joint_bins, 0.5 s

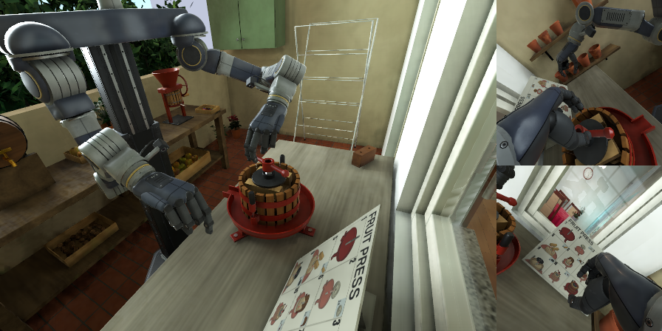R joints -14 12 20 115 16 -69 -26, 526 -175 223, 38 3 -92, 88 30 37, 24, tips 15 19 124, 15 74 125, 6 43 74, -10 40 66, -22 39 60. L joints 47 67 -75 91 99 -73 -40, 466 89 251, -7 -15 -99, -20 97 -14, 46, tips 15 -16 124, 23 -77 125, 6 -77 125, -10 -40 66, -21 -39 60. Torso joints 661. Base. Camera 841 -332 563, -60 60 -53, 74 66 -8

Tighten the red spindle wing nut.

128 128 128 128 128 128 128 65 128 128 128 128 128 128 128 128 128 128 128 128 128 128 128 143 119 122 148 116 145 173 123 128 128 128 128 128 128 128 128 128 128 128 128 128 128 128 128 128 128 128
